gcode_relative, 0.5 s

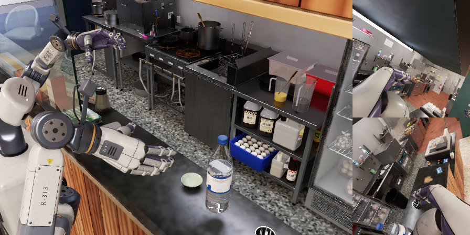R 226 -457 481, 88 26 -39, 16 -95 -27, 96, tips 15 -12 123, 21 106 124, 4 106 125, -13 107 122, -28 104 102. L 386 -26 533, -24 -94 -24, -85 33 -42, 96, tips 15 12 123, 21 -106 124, 4 -106 125, -13 -107 122, -28 -104 102. Base. Camera -164 -957 925, 58 63 -52, 74 -68 0

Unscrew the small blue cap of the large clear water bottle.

M100 (base) -0.8 -52.1 0.0
